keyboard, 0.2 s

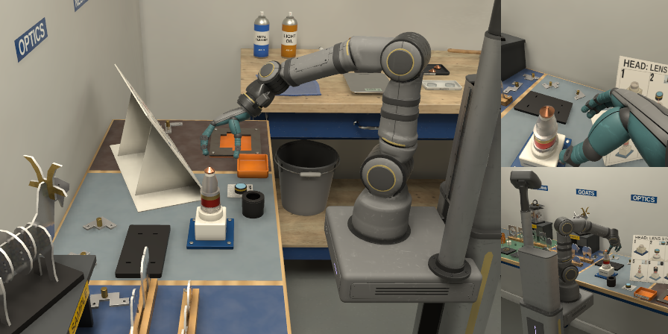R -61 602 1212, -10 87 -48, -98 0 20, 61, tips 13 2 105, 18 76 106, 4 77 105. Base. Camera 1648, 1 47 88, 100 -1 0

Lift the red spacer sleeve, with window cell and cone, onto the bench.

> a1 f2 s1
